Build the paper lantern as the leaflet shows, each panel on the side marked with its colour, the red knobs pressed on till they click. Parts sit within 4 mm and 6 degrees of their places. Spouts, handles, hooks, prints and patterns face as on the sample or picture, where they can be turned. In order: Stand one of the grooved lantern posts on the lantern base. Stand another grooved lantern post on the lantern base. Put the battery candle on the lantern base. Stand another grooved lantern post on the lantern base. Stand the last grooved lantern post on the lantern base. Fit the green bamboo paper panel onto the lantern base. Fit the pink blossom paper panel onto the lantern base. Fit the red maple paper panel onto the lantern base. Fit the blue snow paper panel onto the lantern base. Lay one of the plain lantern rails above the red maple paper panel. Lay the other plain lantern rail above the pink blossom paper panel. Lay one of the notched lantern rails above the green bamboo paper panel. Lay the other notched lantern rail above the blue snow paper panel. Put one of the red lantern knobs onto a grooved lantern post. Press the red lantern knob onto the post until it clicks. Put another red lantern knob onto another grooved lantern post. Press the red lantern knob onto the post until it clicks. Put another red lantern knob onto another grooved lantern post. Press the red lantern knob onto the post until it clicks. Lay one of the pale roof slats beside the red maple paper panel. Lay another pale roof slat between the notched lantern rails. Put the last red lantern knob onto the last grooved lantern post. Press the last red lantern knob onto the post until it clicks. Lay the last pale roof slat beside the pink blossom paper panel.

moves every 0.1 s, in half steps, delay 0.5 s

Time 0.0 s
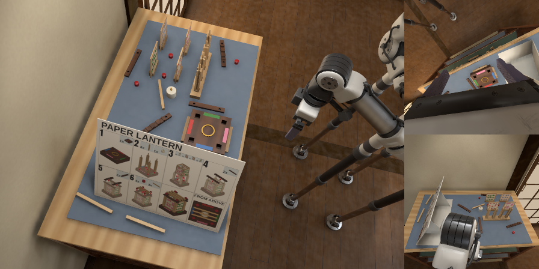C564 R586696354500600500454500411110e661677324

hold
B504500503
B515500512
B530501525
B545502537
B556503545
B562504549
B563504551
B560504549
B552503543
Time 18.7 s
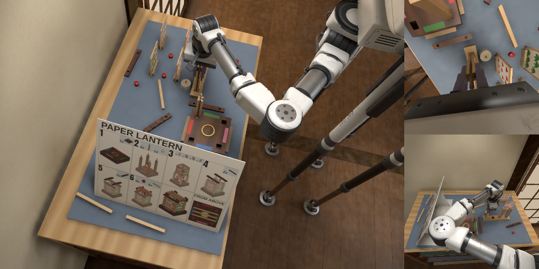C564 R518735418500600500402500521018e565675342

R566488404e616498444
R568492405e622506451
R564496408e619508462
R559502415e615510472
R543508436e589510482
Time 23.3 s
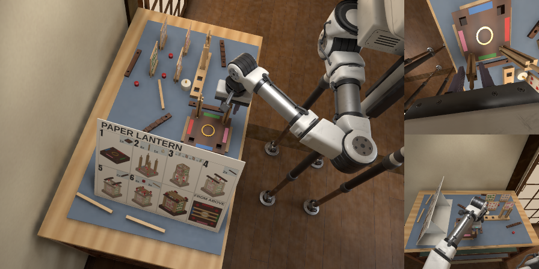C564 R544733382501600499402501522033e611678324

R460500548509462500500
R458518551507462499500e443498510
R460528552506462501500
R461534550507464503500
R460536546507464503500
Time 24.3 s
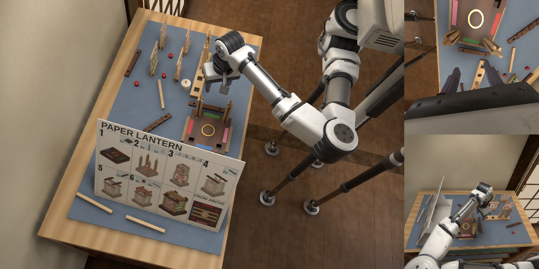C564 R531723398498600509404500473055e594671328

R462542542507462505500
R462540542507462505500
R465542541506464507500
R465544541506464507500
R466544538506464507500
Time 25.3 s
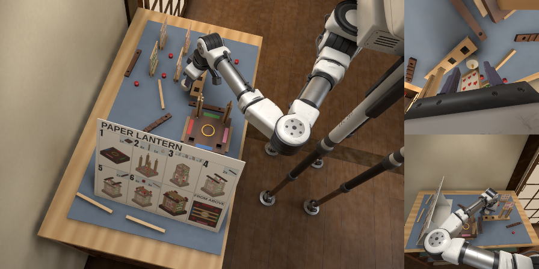C564 R512744419483598514440500420055e573684338

hold
hold
R498514499e500498500
R497530497
R496540498
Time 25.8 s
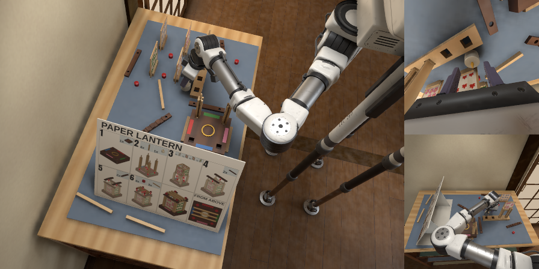C564 R507751424477597512454500411055e568689341

R498540499499498502500
R500532500
R500522500500500500500
R500510500
R500504500
hold
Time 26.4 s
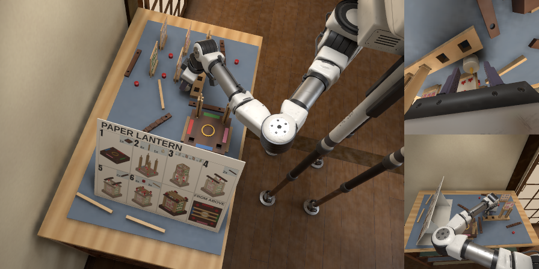C564 R507757423477597512454500411055e569690341

R500500500500500500460
R500500500500500500460
R500500500500500500460
R500500500500500500460
R500500500500500500463
hold
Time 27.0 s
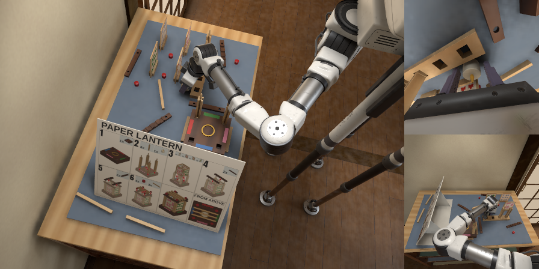C564 R507761423477597512454500411055e569693342

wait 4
R500484500500502500500
R501466498500506500500
R502436496500514500500
R503414493500520500500e509446484
R507398484500526500500e517438481
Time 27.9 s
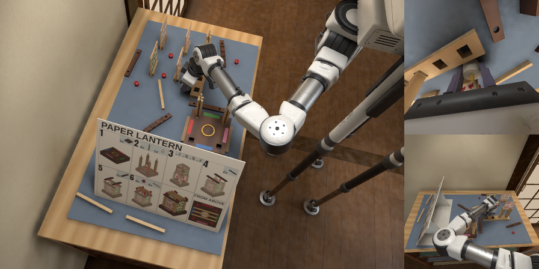C564 R507761423477597512454500411036e569693342

R511394474500528500500
R516396463500528500500
R521402452498528499500
R524410441500530500500
R528418431501530498500e566470468
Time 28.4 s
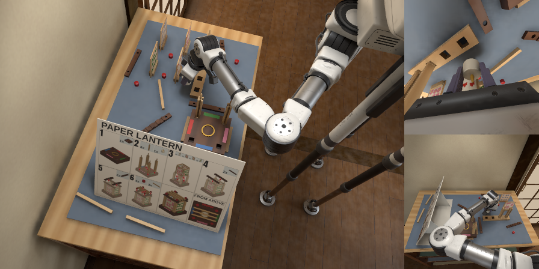C564 R507747422478597514445500416036e570687340

R530428421501528498500e573476468
R533436414498528499500
R536450407500530500500
R538470403500530500500
R538504403500528500500e575524483
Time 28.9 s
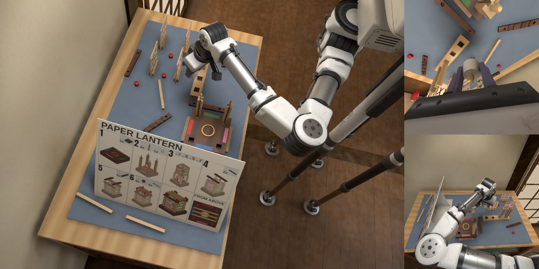C564 R512722411482596520426500433036e580675333

R535536410498528499500
R529570430498528499500
R520592450498530499500e538558497
R514608469500530500500e525558502
R510610478500528500500e517556505
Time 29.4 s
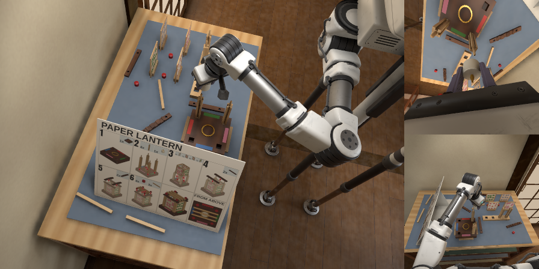C564 R522709388488596524411500454036e599674326

R507608488500526500500e510554507
R505598493498526499500e501544507
R503576499499520502500
R500550500499512502500
R500524500500506500500
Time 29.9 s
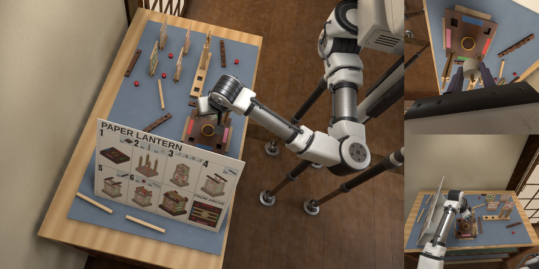C564 R528730374495596526402501478036e612686325

hold
hold
hold
hold
R500504500497500501500
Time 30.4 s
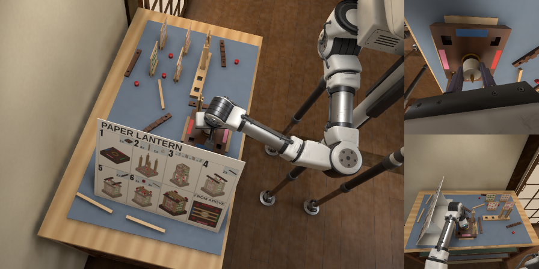C564 R529749373499597526400500495036e613697326

R502508501496500500500
R502512501
R500512500
R499512497
R500508500
R500504500
hold
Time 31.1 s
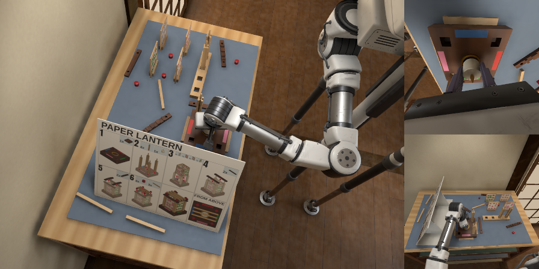C564 R529750373499597525400501496036e613698326

hold
R500500500500498500516
hold
hold
hold
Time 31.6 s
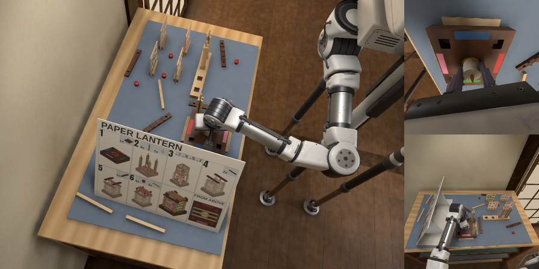C564 R529753373500597524400501496036e613699327

hold
hold
R500492500
R500476500
R500450500498502499500
R501422498496504500500e491454492
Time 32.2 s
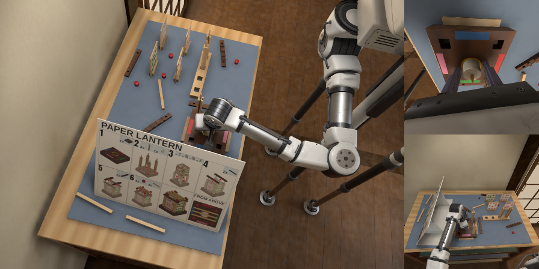C564 R529753373499597524400501495052e613699327

R501402498494504499482e487438490
R501390498494504499500e486434492
R499392513494504499500e476434496
R497400536494504499500e465436500
R496422564492504499500e447446505
R494446589492504499500e431456513
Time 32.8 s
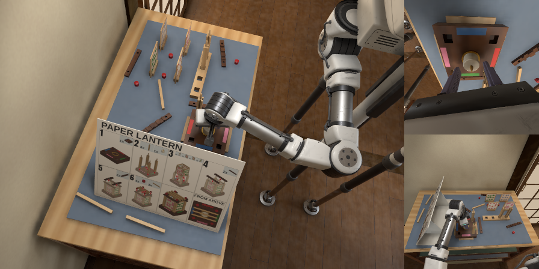C564 R529744373500597523400501496052e612694326

R493470606494504499500e419462521
R492484612494504499500e414466526
R492490612493504501500e412468531
R494496613493504501500e405470544
R492496614493504501500e401472551
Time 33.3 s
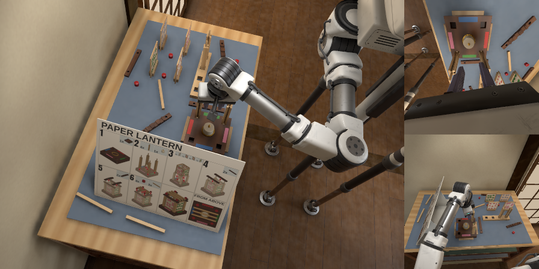C564 R528718379500599517400501499034e604678325

R492496614494504499500e402468560
R492500614494504499500
R494506613493504501500
R495518607493504501500
R493534595493504501500e425492576
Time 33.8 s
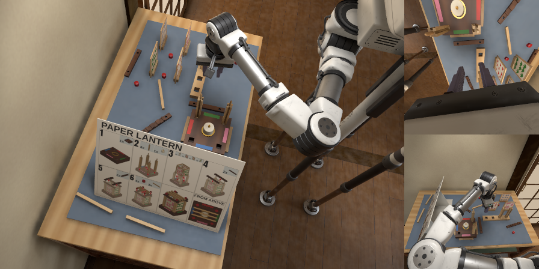C564 R526713407501600510400500503034e582669333

R496544570496504500500
R498544539497504501500
R501532513
R499516502
hold
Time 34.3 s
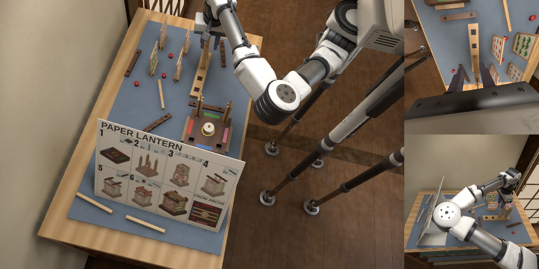C564 R524714435501600503400501506034e558663351

hold
hold
R500510500
R501524503
R501534503497500501500
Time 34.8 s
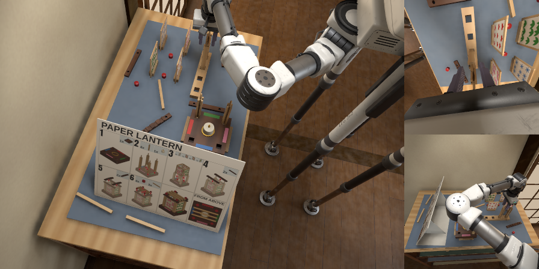C564 R524723445501600500400501509034e550665359

R501538503e495512502
R500538500e497510503
R500534500
R500526500
R500516500
R500508500
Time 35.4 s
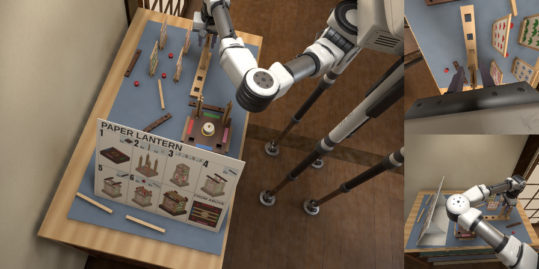C564 R524727446500600500400500508034e549667360

hold
hold
R500500500500500500466
hold
hold
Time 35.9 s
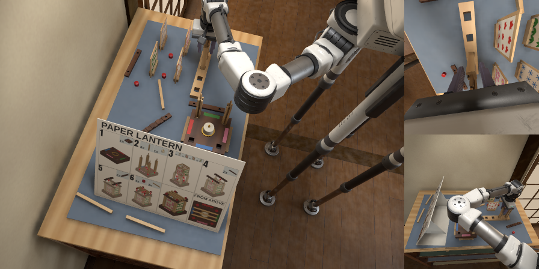C564 R523734446500600499400500509034e548669360

hold
hold
hold
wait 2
R500484500
R501464498500498500500
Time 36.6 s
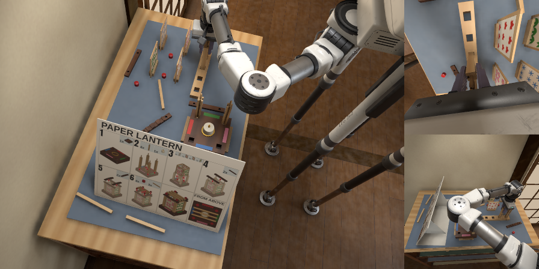C564 R523735446500600499400500509018e548670360

R503438484500488500500
R504420465501476498500e530456472
R507416438501466498500e549454454
R512426418500462500500e567462437
R516438402500460500500e580472432
R516444398500460500500e589476432
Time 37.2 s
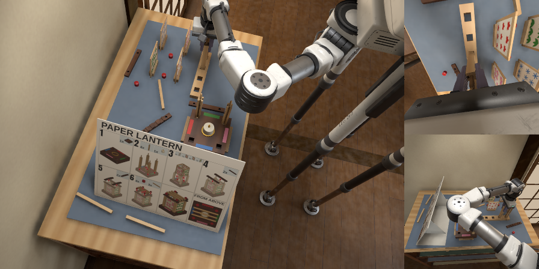C564 R524730445500600499400500507018e549668360

R516450393501460498500e592480440
R516454393501460498500e596480444
R517454392498458499500
R517456392498458499500
R518462390498460499500
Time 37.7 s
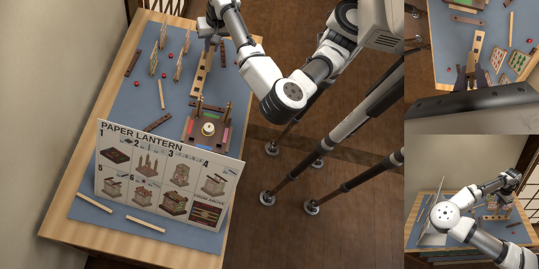C564 R527711427500600500403500477018e562659347

R516470387501460498500e596496470
R517480385500460500500e595496476
R517492385500460500500e589504480
R518514390498460499500e582516481
R515540395498458499500e572526485
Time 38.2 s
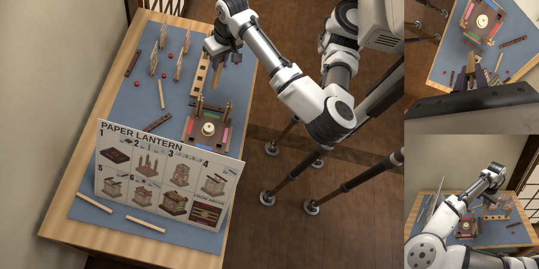C564 R531699399500600500417500444018e587655333

R513568414498458499500e559532489
R510588432500460500500e548540490
R506600457500462500500e530546491
R504600476500464500500e518546493
R502578490497472501500e511530496
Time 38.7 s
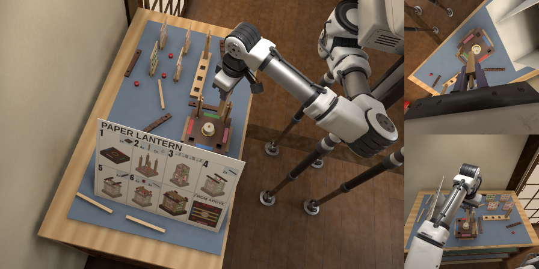C564 R536698371501600501442501419018e610656327

R502552496499482502500
R500526500500490500500
hold
R498500499
hold
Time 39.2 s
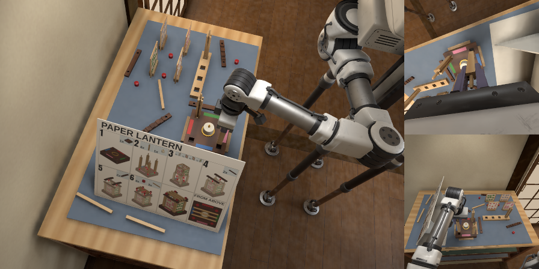C564 R538721358501600501473501404018e621666324

hold
hold
R501502503
R503504503498502499500
R503508503
R502510501
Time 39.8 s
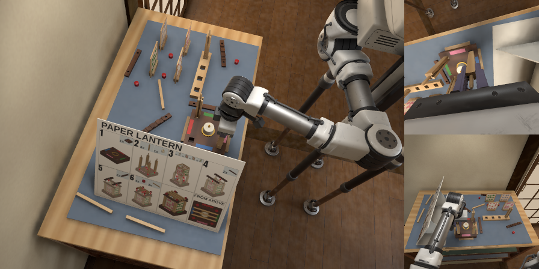C564 R538726357501600501479501402018e621669324

R500516500
R500522500
R500528500
R500532500
R500534500
R500530500
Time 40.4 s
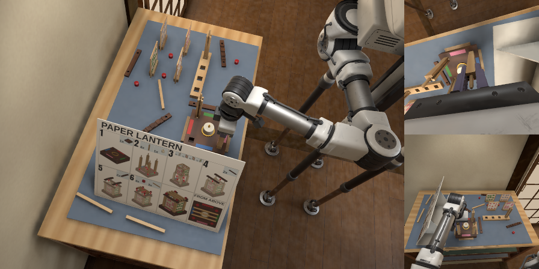C564 R538727358501600500478500402018e621670324

R500522500
hold
R500510500
R500504500
R500500500
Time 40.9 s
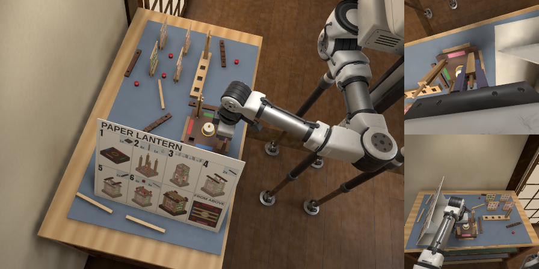C564 R538733358501600500478500402018e621673324

R500496500
hold
hold
hold
R500500500
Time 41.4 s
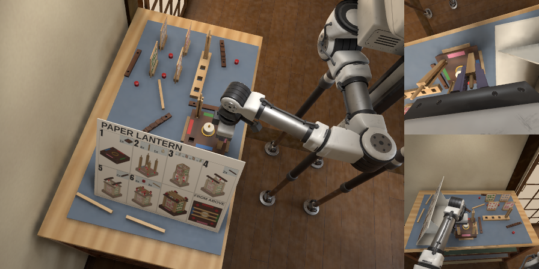C564 R538733358501600500478500402018e621673324

R502502501500500500515
Re504494500
hold
R500500500500500500500
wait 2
R499498502
R499486502
R500468500
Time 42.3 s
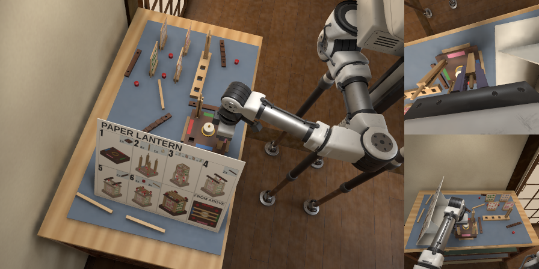C564 R538733358501600500478500402018e621673324

R501440498
R500416504e498456504
R497408527e487446505
R494416554e471448507
R491440581e453460508
